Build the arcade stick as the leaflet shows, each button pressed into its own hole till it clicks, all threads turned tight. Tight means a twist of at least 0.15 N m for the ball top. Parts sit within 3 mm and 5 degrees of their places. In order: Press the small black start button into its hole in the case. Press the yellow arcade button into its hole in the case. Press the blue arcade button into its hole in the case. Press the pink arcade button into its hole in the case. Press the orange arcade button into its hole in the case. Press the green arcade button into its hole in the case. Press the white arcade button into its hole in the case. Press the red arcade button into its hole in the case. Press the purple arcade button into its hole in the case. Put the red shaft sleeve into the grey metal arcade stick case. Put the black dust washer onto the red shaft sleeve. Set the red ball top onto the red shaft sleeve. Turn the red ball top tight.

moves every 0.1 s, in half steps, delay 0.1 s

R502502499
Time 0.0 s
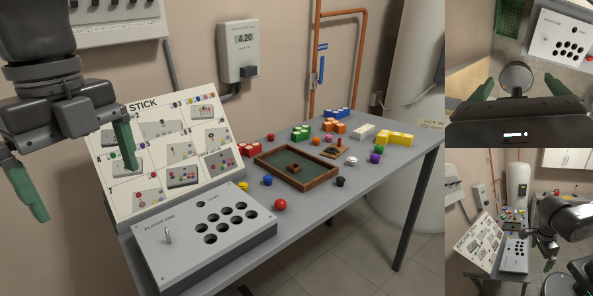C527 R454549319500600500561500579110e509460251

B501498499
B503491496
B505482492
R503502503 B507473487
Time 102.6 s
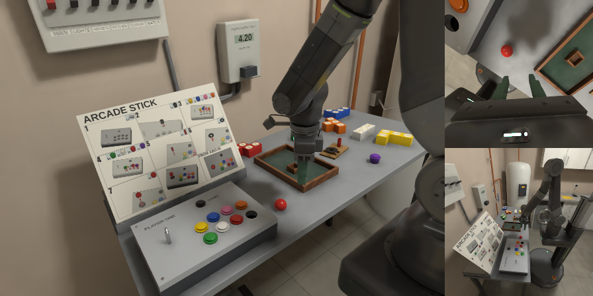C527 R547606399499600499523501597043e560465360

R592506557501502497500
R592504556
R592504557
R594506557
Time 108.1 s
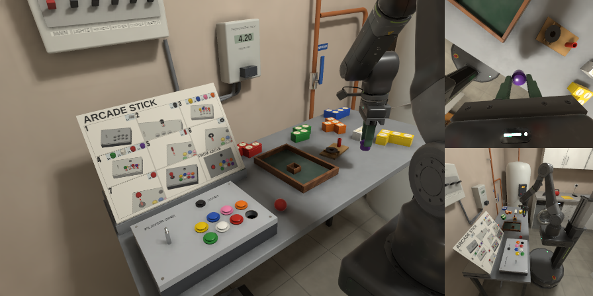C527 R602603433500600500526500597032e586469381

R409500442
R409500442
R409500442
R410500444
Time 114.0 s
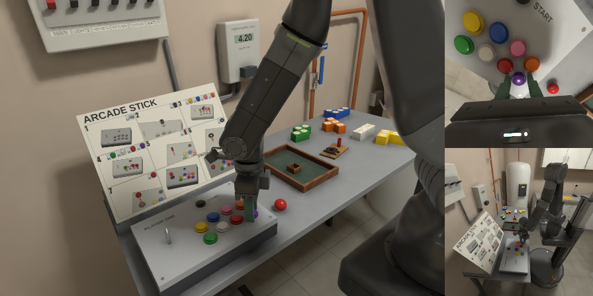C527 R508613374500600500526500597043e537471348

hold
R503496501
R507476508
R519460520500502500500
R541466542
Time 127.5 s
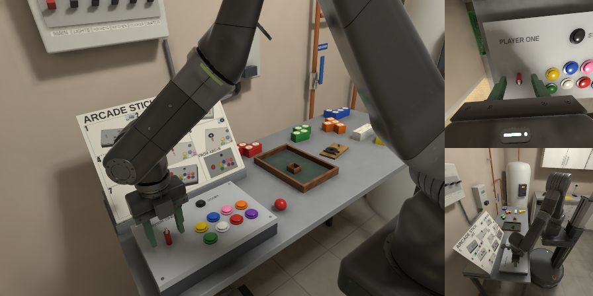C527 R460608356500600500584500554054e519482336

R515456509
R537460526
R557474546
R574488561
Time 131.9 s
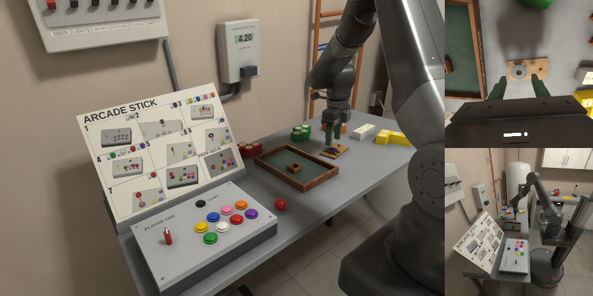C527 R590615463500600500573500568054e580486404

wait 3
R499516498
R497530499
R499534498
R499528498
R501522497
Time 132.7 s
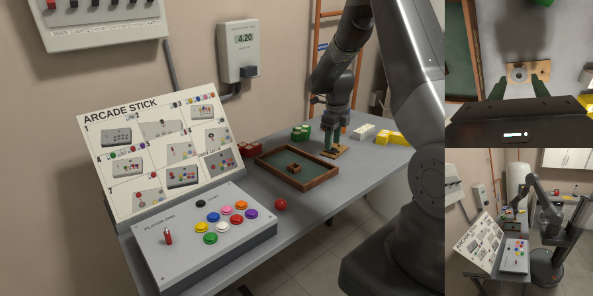C527 R590620464500600500573500568054e580489407

R499516498
R499510498
hold
hold
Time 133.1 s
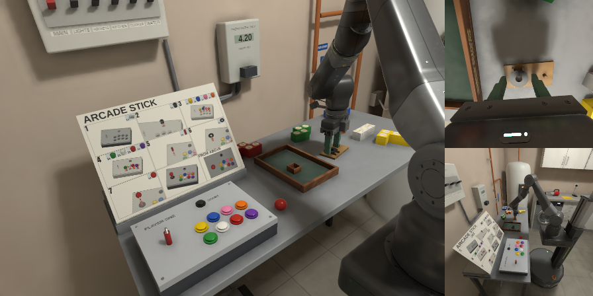C527 R590623464500600500573500568054e579491409

hold
R499500498500500500460
R499502498500500500460
R499502498500500500460
R499500498500500500460
R499500498500500500490
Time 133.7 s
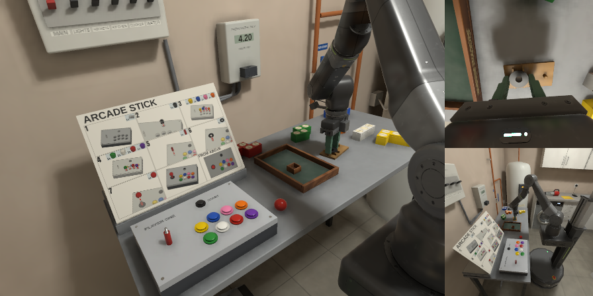C527 R590624464500600500573500568041e579491409

R499500498500500500490
R500488496500500500490
R500468496
R493448492
R480436482
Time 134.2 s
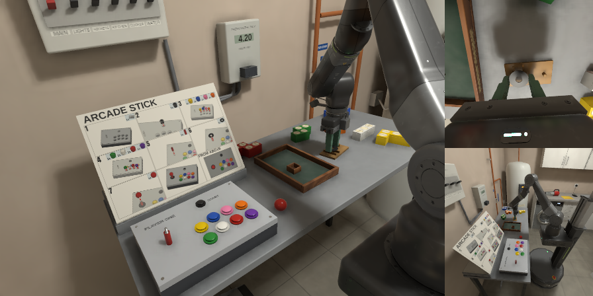C527 R590620463500600500573500568041e580489407

R458440465
R437458446500502500500
R422476435
R418486432500504500500
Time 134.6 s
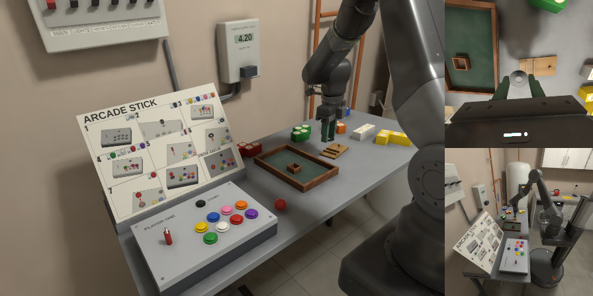C527 R582608456500600500574500568041e576480396

R418490432
R418492432500504500500
R418494430
R418494430499504503500
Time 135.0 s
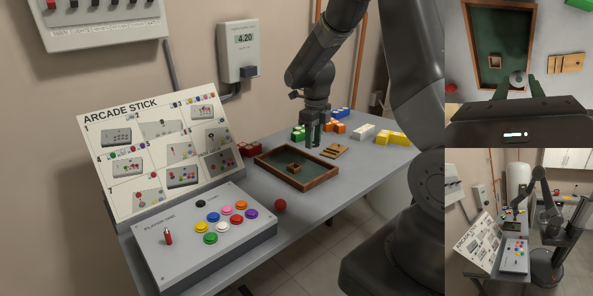C527 R564605442501600500575499566041e567474385

R420492431
R420492431498504501500
R418494432
R416494432500502500500
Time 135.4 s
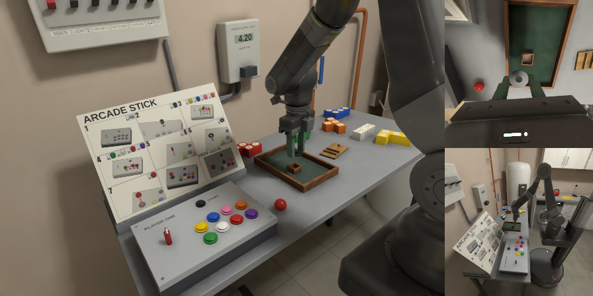C527 R546604427500600500577500564041e559471375

R418492432501504502500
R418492432
R418494432498504501500
R418494432498504501500
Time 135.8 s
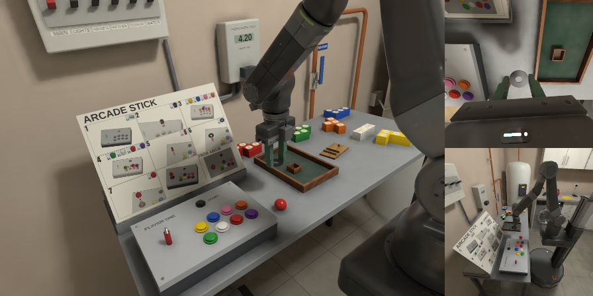C527 R528602412500600501579499562041e553469364

R418492432
R419492434499502503500
R419494434499504503500
R418494432498504501500
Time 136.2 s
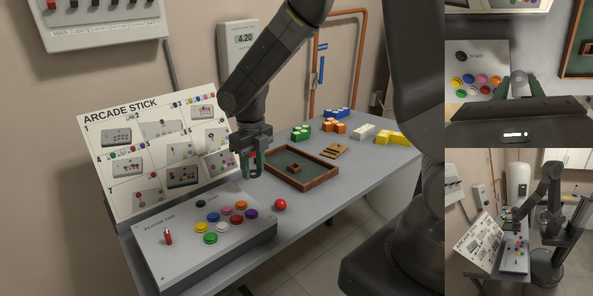C527 R510600397500600500580500560041e547468355

R416492432500504500500
R417492434
R419494434498504501500
R419494434
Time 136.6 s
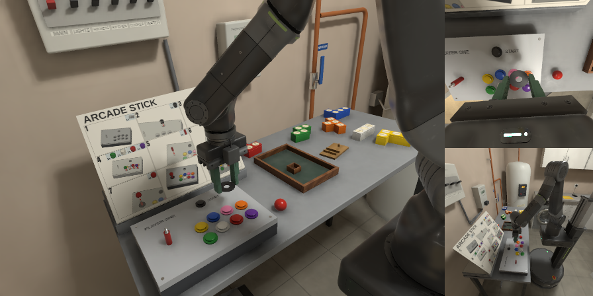C527 R492598382501600501582499558041e540470348

R422494435499504503500
R424494436
R431496442500502500500
R438500449500502500500
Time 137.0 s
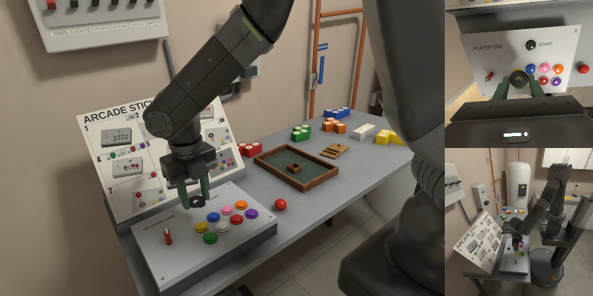C527 R474597368500600500583500555041e533472341

R448502456498502501500
R459506463
R472512475
R483518485
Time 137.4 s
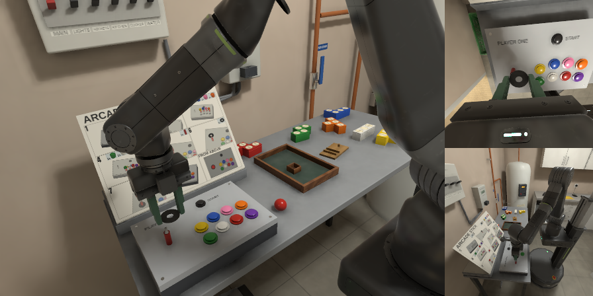C527 R462597358501600500584500554041e527476336

R493514494
R499508498
hold
hold
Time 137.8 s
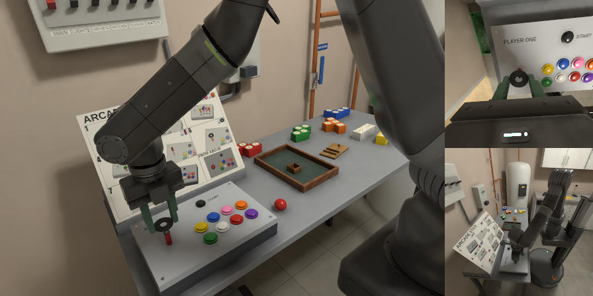C527 R460600356500600500584500554041e524478335

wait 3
R505500502
hold
hold
R503502501
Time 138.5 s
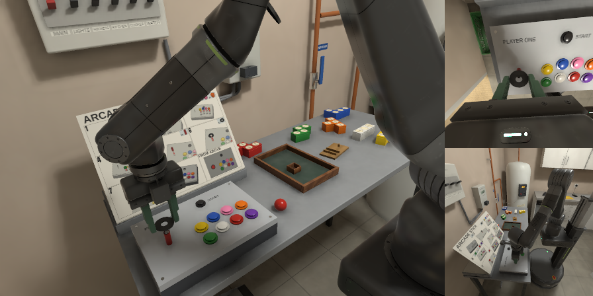C527 R460600356500600500584500554041e524478336

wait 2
R504510498
R506520498
R504520498
R502516499
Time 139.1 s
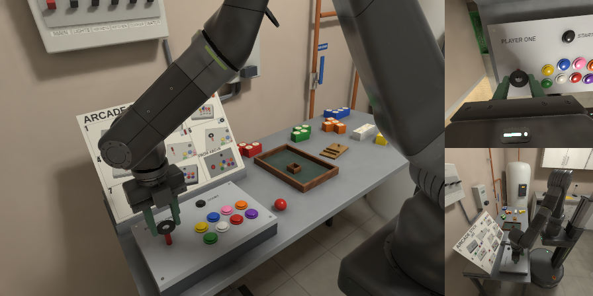C527 R460602356500600500584500554041e523479336

R502512499
R502508499
hold
hold
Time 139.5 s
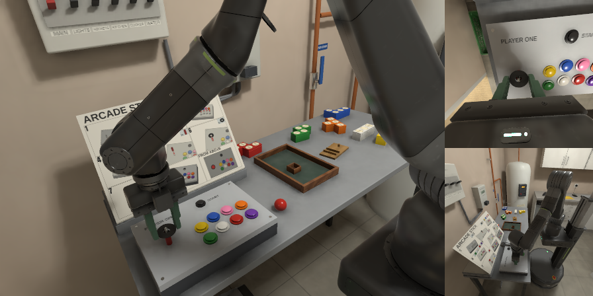C527 R460604356500600500584500554041e521480336

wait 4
R502502499
R502504499
R502506499
R503506501
R503506501
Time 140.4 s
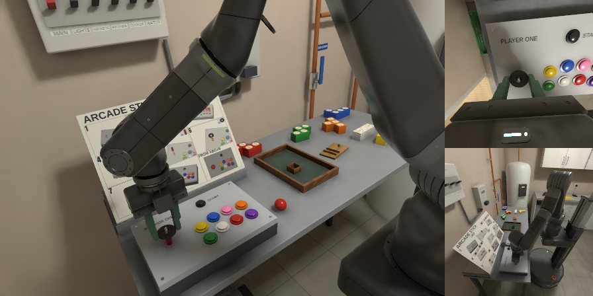C527 R460605356500600500584500554041e521480336

hold
R502502499
R502502499
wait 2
R502508499
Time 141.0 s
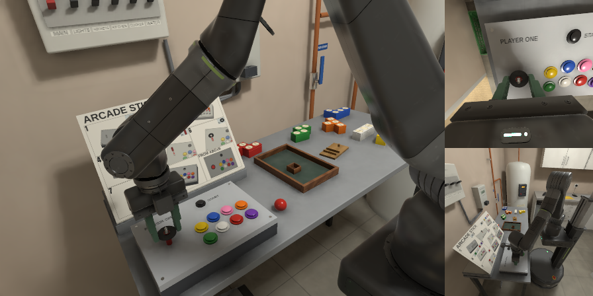C527 R460606356500600500584500554041e520481336

R503516501
R503522501
R504524498
R502522499
